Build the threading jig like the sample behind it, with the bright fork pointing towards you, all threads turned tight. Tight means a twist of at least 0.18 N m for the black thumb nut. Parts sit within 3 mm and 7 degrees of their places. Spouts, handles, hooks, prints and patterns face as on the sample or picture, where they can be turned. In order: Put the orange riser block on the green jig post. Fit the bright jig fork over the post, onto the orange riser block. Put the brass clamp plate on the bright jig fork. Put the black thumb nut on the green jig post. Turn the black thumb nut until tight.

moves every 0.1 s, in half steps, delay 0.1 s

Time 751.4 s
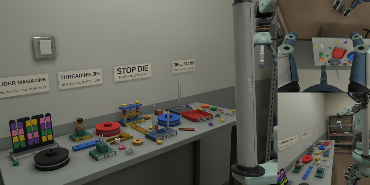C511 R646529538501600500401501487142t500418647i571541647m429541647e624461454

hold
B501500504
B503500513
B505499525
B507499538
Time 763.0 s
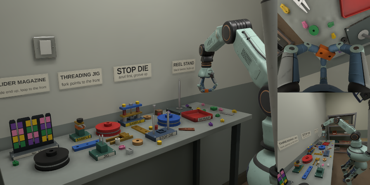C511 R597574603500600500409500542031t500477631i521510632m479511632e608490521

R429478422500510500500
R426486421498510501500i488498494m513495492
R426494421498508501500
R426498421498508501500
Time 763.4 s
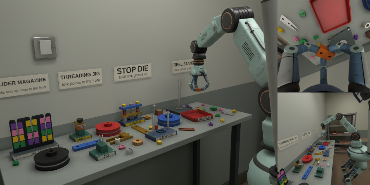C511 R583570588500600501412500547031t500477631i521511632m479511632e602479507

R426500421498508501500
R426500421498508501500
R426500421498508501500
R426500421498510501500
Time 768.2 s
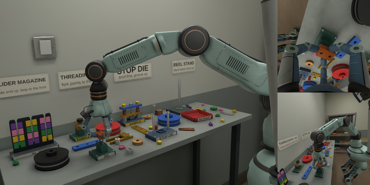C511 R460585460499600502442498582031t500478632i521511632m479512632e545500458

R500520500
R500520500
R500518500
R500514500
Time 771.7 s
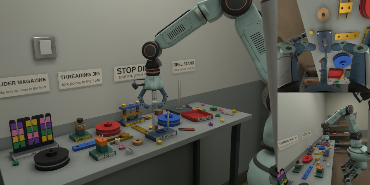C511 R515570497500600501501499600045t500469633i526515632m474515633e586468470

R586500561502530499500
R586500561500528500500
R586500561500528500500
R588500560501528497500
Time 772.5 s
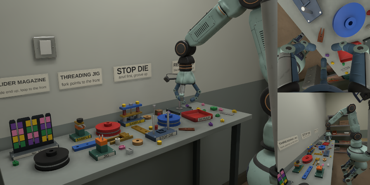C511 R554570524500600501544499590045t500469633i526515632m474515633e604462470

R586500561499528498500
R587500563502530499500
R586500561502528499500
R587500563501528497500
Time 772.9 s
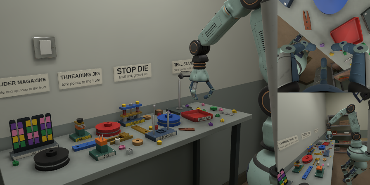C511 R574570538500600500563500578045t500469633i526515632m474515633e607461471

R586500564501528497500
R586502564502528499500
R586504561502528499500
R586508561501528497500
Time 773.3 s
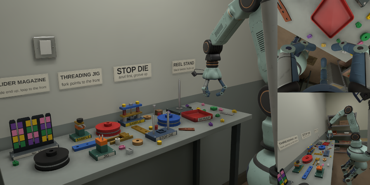C511 R591570550500600500577500564045t500469633i526515632m474515633e609462477

R587514563501530497500
R584522561500528500500
R572530554500524500500
R563538547502522499500
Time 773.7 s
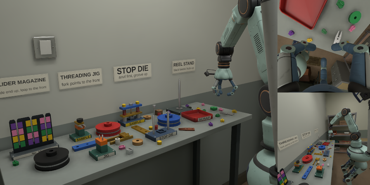C511 R612573564499600499590501544045t500469633i526515632m474515633e612466488

R555548538502518499500
R545556530502514499500
R530562521502510499500
R516560514502506499500
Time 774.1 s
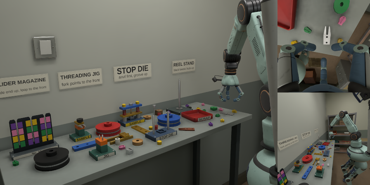C511 R624585572499600499595501532045t500469633i526515632m474515633e615472500

R506546506
R501528502
R500514500
hold
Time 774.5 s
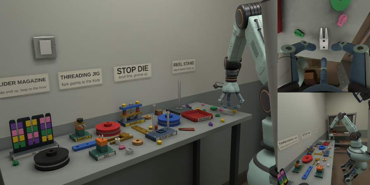C511 R625593573500600500595500530045t500469633i526515632m474515633e616476506

hold
hold
R502506499
R502514499
R502524499
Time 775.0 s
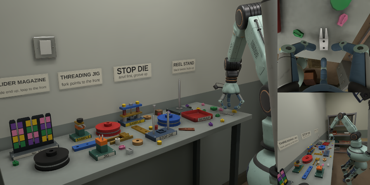C511 R625595573500600500595500530045t500469633i526515632m474515633e616476506

R502530499
R501528497500498500500
R499524498
R500518500
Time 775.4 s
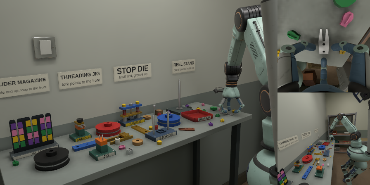C511 R625601572500600500595500531045t500469633i526515632m474515633e616478509

R501514502
R500512500
R500510500
R500506500
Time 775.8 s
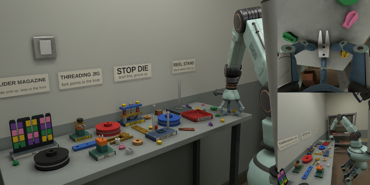C511 R625603572500600500595500531045t500469633i526515632m474515633e616480511

Rt500499500i499500500
Rt500501500i496498499m504498499
Rt500504498i493496497m507496497
Rt500506498i492496497m508495497
Rt500506498i493496497m508496497
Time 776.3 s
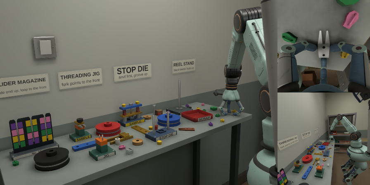C511 R625604572500600500595500531036t500472631i522512630m478513630e616480511

Rt500505500i495497499m505497499
Rt500505499
Rt500504499
Rt500504498i495496497
hold
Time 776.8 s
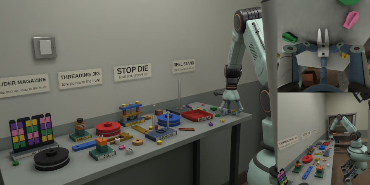C511 R625604572500600500595500531031t500474632i520512631m482511630e616480511

hold
R500500500
hold
R500498500t500503499i496496498m502499500
Rt500502499i498496499m501500500
R500498500
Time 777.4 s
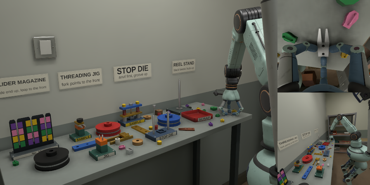C511 R625604572500600500595500531031t500474632i520512631m481511631e616480511

R500496500
Rt500505499i495496498m503498500
R500496500
R500494500
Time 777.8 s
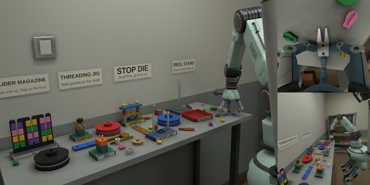C511 R625603572500600500595500531031t500474632i520512632m482511631e616480511

R500490500
R500486500i495495497
R500482500
R500488500t500505497i494494496m503499498
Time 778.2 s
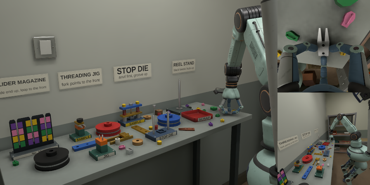C511 R625601572500600500595500531030t500474633i520512632m482510632e616479510

R500496500t500506497i493494495m504498498
Ri492493494m505498497
hold
R500498500m504498498
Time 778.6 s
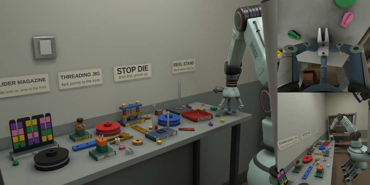C511 R625600572500600500595500531029t500474633i520512632m483510631e616478509

R500490500m503498499
R500478500
R496456498500498500500
R491438494500496500500
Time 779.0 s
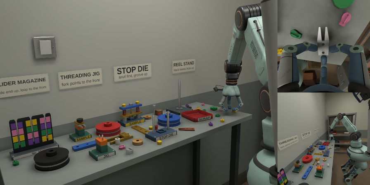C511 R625596572500600500595500531029t500474633i519512632m484510631e616477508

R479428485500490500500t500507496i494492495m501499499
R467424478500484500500
R452432469499476498500
R443444463497472499500
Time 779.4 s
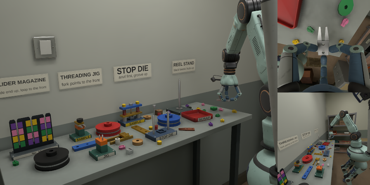C511 R620580569500600500592500540029t500474633i519512632m484509631e614470498

R434456456498468501500
R430468454498464501500i494491495m501500500
R427476452498462501500
R426484450498462501500
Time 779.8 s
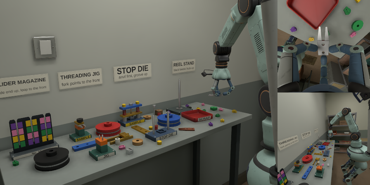C511 R605571559501600500578500562029t500474633i519512632m484510631e611465486

R426490450500462500500
R426496450498464501500
R426498450497462499500
R426498450498462501500
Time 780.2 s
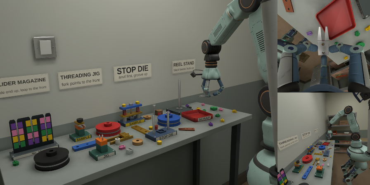C511 R588570548501600499557500582029t500474633i519512632m484510631e608463477

R424500449498462501500i495491496m500500501
R426500450498462501500
R427500452498462501500i495493496m503498497
R423500450498462501500
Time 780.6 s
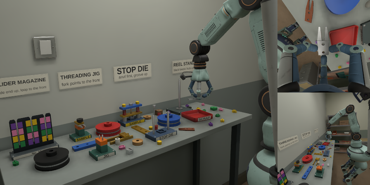C511 R571570537502600500530500595029t500474633i519512632m484510632e607462473

R424500449500462500500i494491495m500499499
R426500450500462500500
R423500450498462501500i494492495m499501501
R423500450498462501500i494493496m503499498
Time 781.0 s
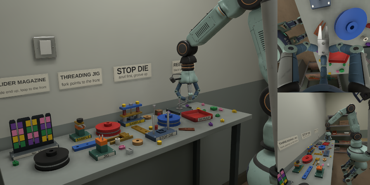C511 R554570526503600500501499600028t500475633i519512632m485509630e604462471

R426500450498462501500
R426498450498462501500i494492495m500500501
R426500450498462501500
R426500450500462500500t500504500i495499499m504498499
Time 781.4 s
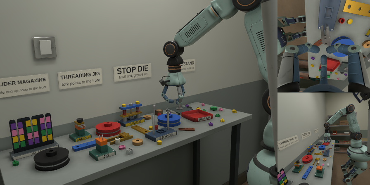C511 R537569515503600501472500596019t500480630i515506628m486509630e599463471

R424500449500462500500t500501503i499503505m501499502
R423500450498462501500t500502503m502499502
R426502450498462501500t500503502i499500503m501499502
R441502459499470503500t500504501i497498501m503498501
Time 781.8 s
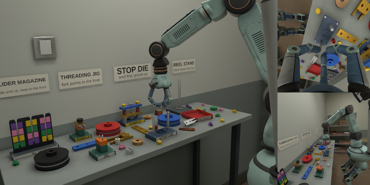C511 R521570504504600502445501584016t500483632i513508632m487508632e590466472

R471500481501486502500t500505500i496498500m504498500
Rt500505500i496498500m504498500
R501498502498500501500t500505500i496498500m504497500
Rt500505500i496498500m504497500
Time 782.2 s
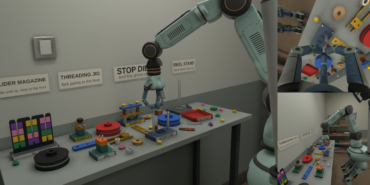C511 R515570500503600503437500578005t500489633i509505633m491505632e586468471

Rt500505500i496497500m504497500
R501500502500498500500t500491500i508505500m492505500
R508500505500494500500t500488499i510506499m490506499
R515500512500486500500
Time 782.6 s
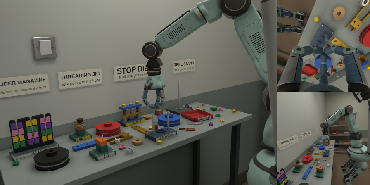C511 R515570500503600502436500577008t500487633i510506633m490506633e586468471

R526500522500476500500m495503500
R538500530500464500500
R551500539498452501500
R561500547498444501500
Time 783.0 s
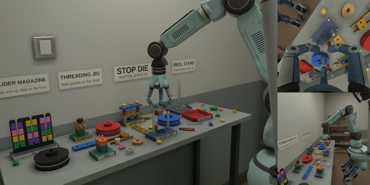C511 R522570505502600502420500561023t500480632i517510632m483510632e589466472

R563500550500440500500
R566502551500436500500
R566502551500434500500
R566504551500436500500
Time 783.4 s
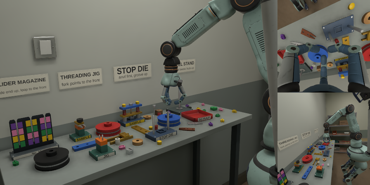C511 R536570516500600502402500519024t500480632i517510632m483510633e597464472

R566506551500436500500
R564508552500436500500
R564514552499436498500
R563520550499438498500
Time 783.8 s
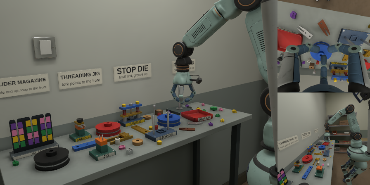C511 R551571528499600501404499470024t500480632i517510632m483510633e602463473

R558526546502442499500
R549534540502450499500
R538546530501462497500
R525556520501476497500
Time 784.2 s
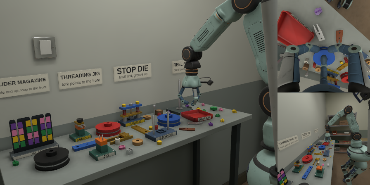C511 R563578537499600500424499435024t500480632i517510632m483510633e602464477

R511560510502488499500
R503556501
R499542498
R500524500
